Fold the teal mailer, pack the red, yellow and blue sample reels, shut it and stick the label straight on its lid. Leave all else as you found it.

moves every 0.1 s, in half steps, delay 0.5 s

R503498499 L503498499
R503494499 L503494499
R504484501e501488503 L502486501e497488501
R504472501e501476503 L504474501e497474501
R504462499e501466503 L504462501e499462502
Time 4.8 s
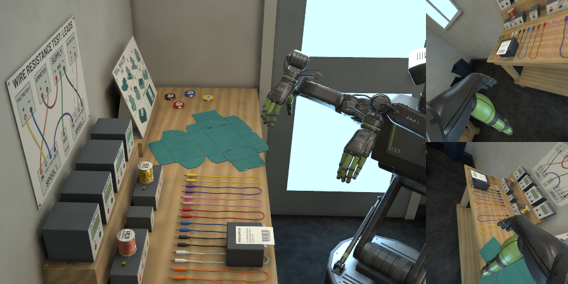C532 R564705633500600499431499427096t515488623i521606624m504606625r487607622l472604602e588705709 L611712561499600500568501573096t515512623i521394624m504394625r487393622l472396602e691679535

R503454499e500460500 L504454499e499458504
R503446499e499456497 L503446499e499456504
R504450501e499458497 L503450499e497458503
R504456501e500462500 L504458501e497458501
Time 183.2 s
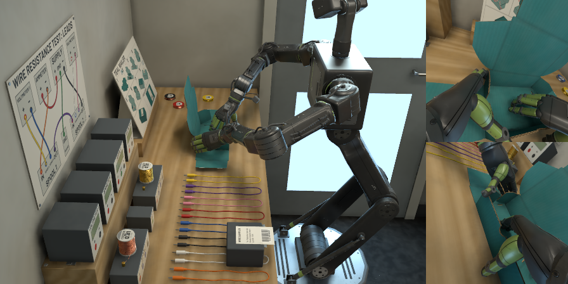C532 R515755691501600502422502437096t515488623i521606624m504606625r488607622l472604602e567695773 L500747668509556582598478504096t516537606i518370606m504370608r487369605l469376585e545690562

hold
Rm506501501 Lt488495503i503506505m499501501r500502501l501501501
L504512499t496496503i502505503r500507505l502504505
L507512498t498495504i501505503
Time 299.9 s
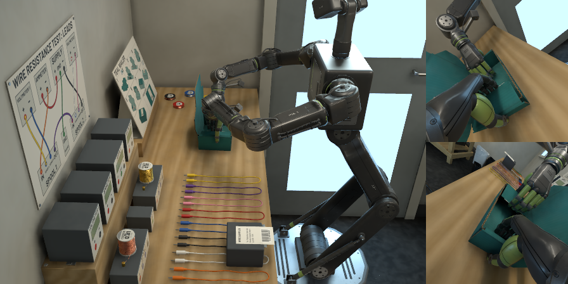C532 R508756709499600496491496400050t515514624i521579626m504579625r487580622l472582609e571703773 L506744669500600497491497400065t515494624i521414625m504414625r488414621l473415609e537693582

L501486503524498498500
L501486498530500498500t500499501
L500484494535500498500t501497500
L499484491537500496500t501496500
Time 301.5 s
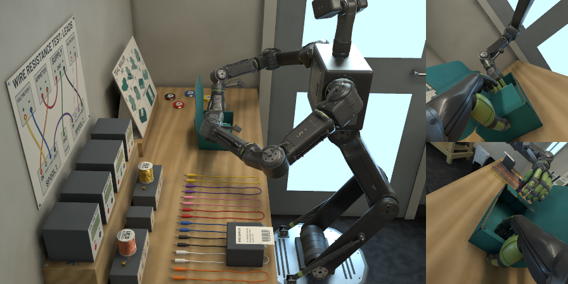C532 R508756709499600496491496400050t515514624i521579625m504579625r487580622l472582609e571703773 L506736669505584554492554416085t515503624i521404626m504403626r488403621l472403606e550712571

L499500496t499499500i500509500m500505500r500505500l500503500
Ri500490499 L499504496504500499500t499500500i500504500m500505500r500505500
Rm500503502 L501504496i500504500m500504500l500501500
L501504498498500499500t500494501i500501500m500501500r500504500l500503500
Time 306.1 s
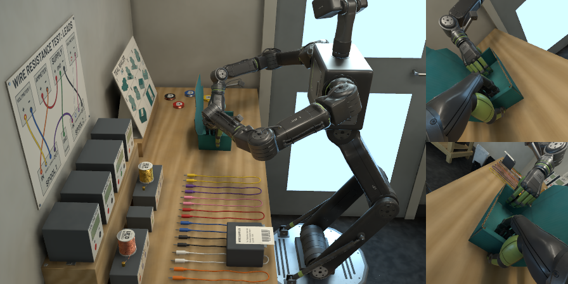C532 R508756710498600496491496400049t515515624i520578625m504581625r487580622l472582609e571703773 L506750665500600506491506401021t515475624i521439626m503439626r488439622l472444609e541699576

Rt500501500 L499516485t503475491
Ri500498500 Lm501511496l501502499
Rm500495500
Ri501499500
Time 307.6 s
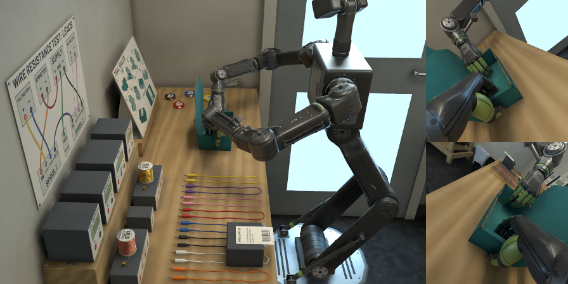C532 R508756709498600496491496400049t515514624i520578625m505580625r487580622l472582609e571703773 L506750665501600507490507401017t515471623i520439626m503440625r487440621l472444609e541699575

Rt500499500
hold
Rm499499501
Lt502476491l500501500
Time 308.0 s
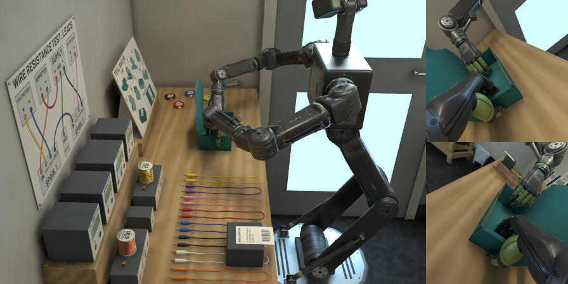C532 R507756710498600496491496400049t515515624i521579625m504578625r487580622l472582609e571703773 L506750664501600506490506401016t515471623i520439626m503440626r487440621l472444609e541698575

Rm499500501
L498498489500498500500
L498498489511498498500
Rt500498499i501499500m500501501 L498496489524498498500
L498496489530498498500
Ri501498500 L498496489531498496500t502473490i500521492m501514495l500503499
Rt500500501m499502502 L497496490529498497500
Ri500499501m499503502 L496496492526498499500
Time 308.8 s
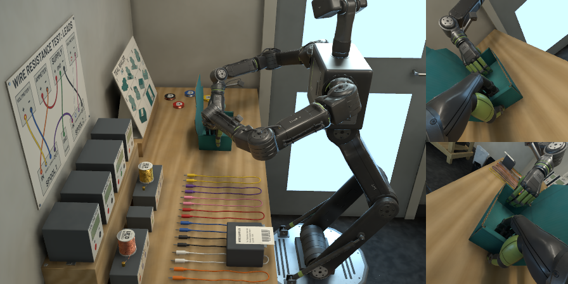C532 R507756710499600496491496400049t515515624i521580625m504578625r487580622l472582609e571703773 L506750664501600506490506401016t515471623i520440626m503440626r487440621l472444609e541698575

Rm499504502 L497496497515498499500t502476491i497513495m501508497l501504499
Rt501501500
Rm500505502
Li500514494l502506498
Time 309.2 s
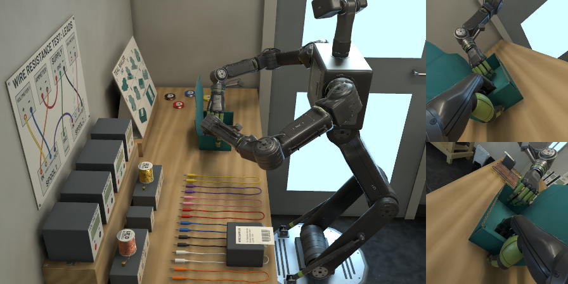C532 R507756709499600496491496400050t515513624i521579625m504577625r487580622l472582609e571703773 L506750663503597526491526404009t515468623i521444625m504444625r487442620l472443609e547706570

hold
Ri501498501m500505502 L498496499
Rm500506502
L498502499493496502500i497512495m500509496
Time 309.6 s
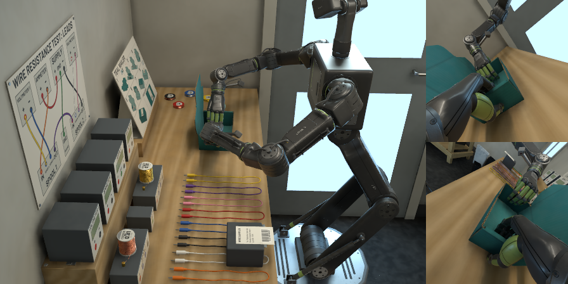C532 R508756710498600496491496400049t514514625i521580625m504577625r487580622l472582609e571703773 L506750663504593536491536407004t515467623i520447625m504447625r488443620l472443609e550710569

L497506501482496504500
Rm500506501 L499510502473498503500
Ri500497500 L499514502469498504500e473462516
Rm500506501 L499516504467498503500
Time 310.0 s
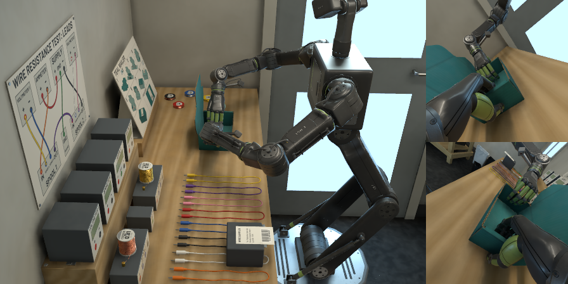C532 R507756710499600496491496400049t515514624i521580625m504578625r487580622l472582609e571703773 L506749663504593536491536407004t516467623i523448625m505447625r488443620l472443609e549710569

L499518502467498503500i498513494m501509495l502504499
Ri501496500 L497518501470500502500
Rm500506502 L498518499471500503500
L497518497480498501500
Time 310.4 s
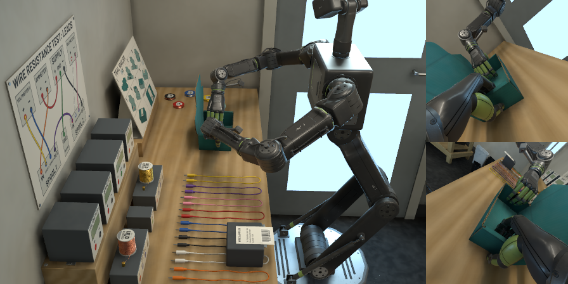C532 R507756710498600496491496401050t515514624i521580626m504578625r487580622l472582609e571703773 L506750663502597525491525404004t516466623i522447625m504447625r488443620l473444609e547706570

Ri501495501 Ll499500500
hold
hold
Rt500487500i501508501m500519501r500512500l500512498 L498508493503500499500t500487496i499506498m500504498
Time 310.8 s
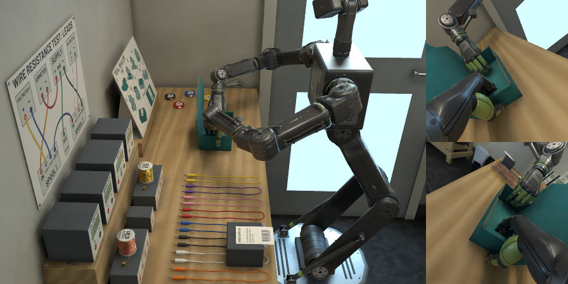C532 R508756710498600496491496401050t515514624i521581625m504579625r487580622l472582609e571703773 L506750663500600502491502400004t516467623i522448625m505448624r488443620l474447608e541697576

Rt500486500i501512500m500521500r500514500l500513498 L499500491505500498500t501500500i500501500m500501500l501500500
Ri501514500m500523499 L498498493505500498500t500502500i500498500m500498500r500498500l501498500
R508528501i501515499m500517498 L498498493504500499500t500504500i500496500m500496500r500495500l500498500
R510508501i501515499m500503499 L498494493506500500500t499509500i500488500m500488501r500491501l498487501
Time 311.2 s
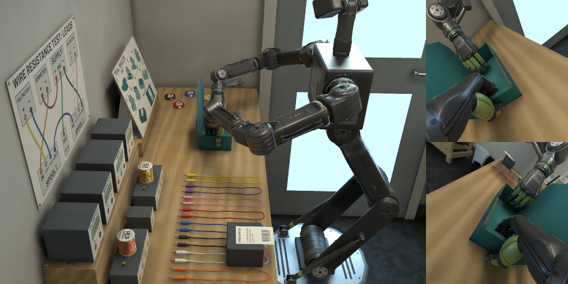C532 R508756710498600496491496401050t515515624i521581626m504579625r487580622l472582609e571703773 L506750664499600495492495400004t516467623i522449624m505448624r488443620l473448608e539695578

R512484502i501516498m500492500 L502486494506500500500t499521501i501476500m500476500r500477501l499474501
R511448506506500500500i501512498m500489501 L513466494513500498500t499529501i499464500m500467500r500471502l498467500
R512414515501500503500i499499500 L524442492524500498500t500525501i499469500m500475501r500476501l498473498
R515402522497500501500i499494501 L534422482530500498500t500514500i498482500m499482500r500484500l501484497e527496442
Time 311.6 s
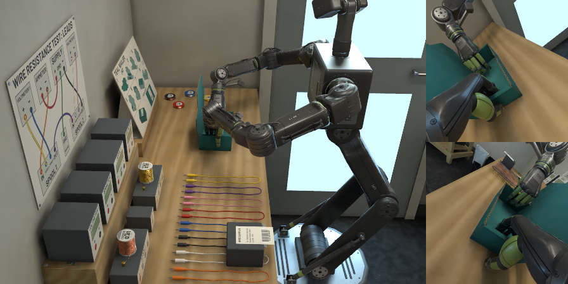C532 R508756711499600496491496401074t515502624i521584626m504599626r487593622l472595607e572703773 L506750663500600498492498400007t516469624i523447625m505447625r488443620l474447608e540696577

R516402531496502499500i499493501 L537414473533498497500m499491500r500491499e534494436
R509434558496510499500i500496500m500499500 L522438468524488494500l502497499e532496446
R503468586496518501500i500498500 L505470468511478487500r500498500l500497499e525496460
R502484601496522501500 L496486469505474485500
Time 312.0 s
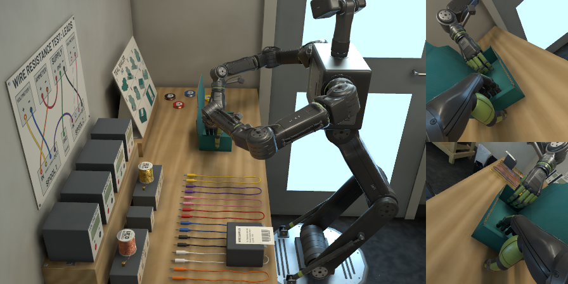C532 R509751712500600499491499400083t515500624i522601624m504597625r487594622l472595607e572700775 L506747662500600504492504400052t515489625i523422626m505423625r487420622l472421610e542696573

R500486600496524501500 L496488469505472487500
R495490579497530501500 L499486468505470487500
R486496557497534501500 L499486466505472487500
R481498546497536501500 L498486463505472487500
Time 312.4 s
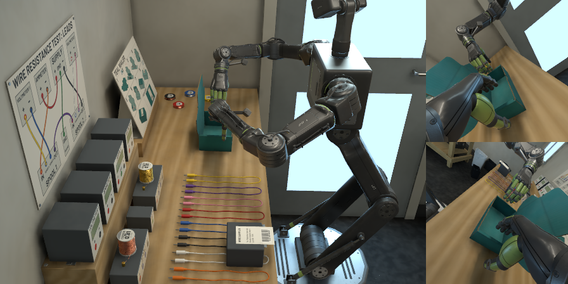C532 R511732720499600496488496401078t515500624i521594625m504594625r487594622l472595607e577693780 L512731658501597525496525403084t515503625i521404626m504405626r487403621l473405607e548695560

R479498546499538502500 L496488464503472486500
R481498548499540502500 L489490473504472482500
R481500546497538501500 L478492477507472479500
R469500533499538502500 L474496478507472479500
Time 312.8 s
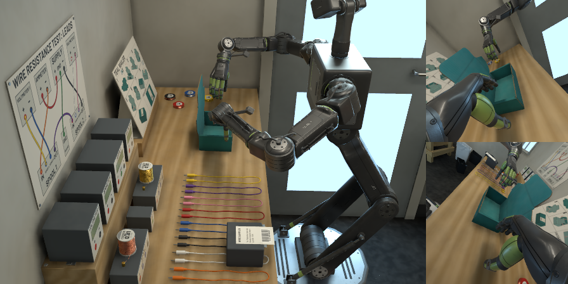C532 R511730741498600493469493405078t515500624i521593625m504593625r487594622l472595607e588688786 L511728652506595530520528406084t515503625i521404626m504404626r487403622l473403606e554694552

R457500521499538502500e488494498 L472496477507470479500
R451500512499538504500e480500495 L474496478510470478500
R450498510501538504500 L475496476510470478500
R452500510501538503500 L475496476507472479500
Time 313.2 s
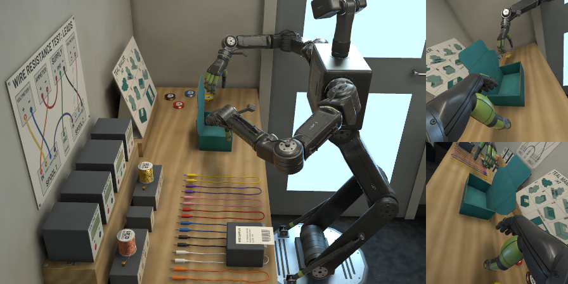C532 R506730751495600492444491418078t515500624i521593625m504593625r487594622l472595607e593686788 L510725645509593535542528414084t515503625i521404626m504404626r487403622l473403606e559692547

R451500512499538502500 L471494479507472479500e499488497
R451500512499538504500 L453492489510476478500e485494512
R451500512501536503500 L434486500514480479500e468504531
R451502506501536503500 L426486505516482480500
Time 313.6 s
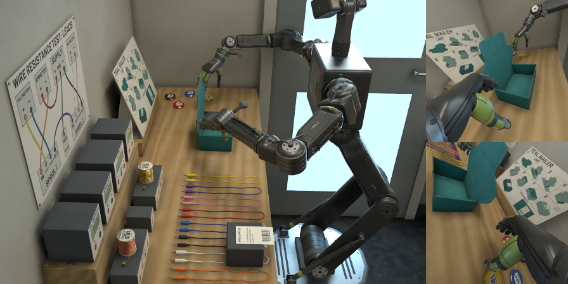C532 R497730758491599492423489437078t515500624i521593625m504593625r487594622l472595607e592685788 L504724641516589544564524427084t515503625i521404626m504404626r487403622l473403606e560691545

R452502498502536501500 L424486505515482482500
R455500496502534501500 L426488505513480481500
R455500495502534501500 L426486505514480479500
R453500496501534503500 L426486505516480480500
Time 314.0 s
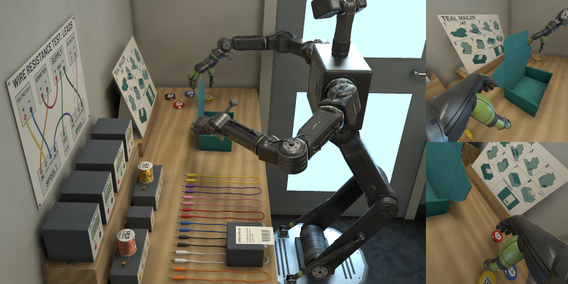C532 R485731761488599495408487462078t515500624i521593625m504593625r487594622l472595607e587687786 L496723638520582553581516444084t515503625i521404626m504404626r487403622l473403606e560690545

R453502496500534500500 L433488504515482482500
R453500496500536500500 L460492500508490490500
R457506495502532501500 L487494500
R474530495501520492500 L503496499500498500500
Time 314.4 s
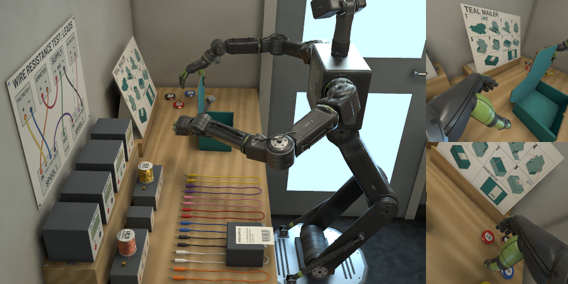C532 R474732762487599498402487488078t515500624i521593625m504593625r487594622l472595607e579689782 L479720640524572565590508457084t515503625i521404626m504404626r487403622l473403606e552692554

R492552497497508484500
R501538498498500489500
R503512499
hold
